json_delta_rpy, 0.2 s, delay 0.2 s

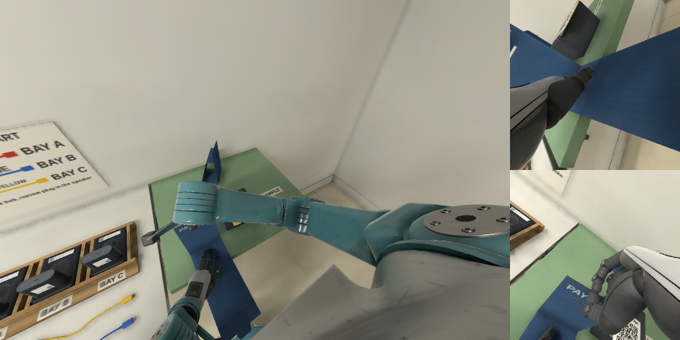R 435 -33 161, 1 10 -100, 100 -10 0, 0, tips 17 38 106, 21 47 99, 6 45 63. L 322 18 -16, 18 10 -98, -80 59 -8, 26, tips 55 -104 74, 28 -140 101, 3 -150 105. Base. Camera 128 -46 593, 62 -40 -68, -54 -84 0

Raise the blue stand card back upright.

{"left": {"position": {"x": -5.8, "y": -1.8, "z": 19.4}, "rotation": {"roll": -6.4, "pitch": -0.4, "yaw": 2.3}, "grip": 0.25, "index": {"index_x": -3.6, "index_y": -3.9, "index_z": -2.9}, "middle": {"middle_x": 0.9, "middle_y": -5.4, "middle_z": -5.4}}}
